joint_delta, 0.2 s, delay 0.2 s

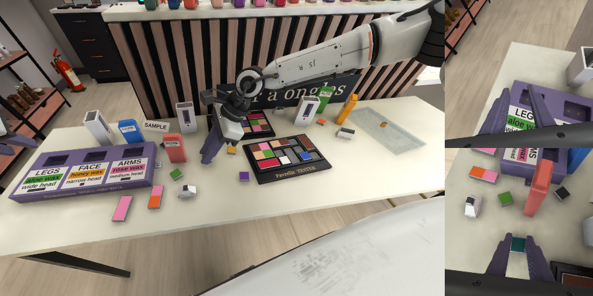R joints -66 140 52 104 -59 41 -36, 473 -95 24, 8 46 -88, 99 -17 0, 28. L joints 102 64 -99 107 -117 69 60, 591 352 117, 60 12 -79, 20 -98 0, 35. Torso joints 263. Base. Camera 144 -28 430, 62 -24 -75, -35 -94 0

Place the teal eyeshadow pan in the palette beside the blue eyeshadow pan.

R588466458561480489614496 B500500500
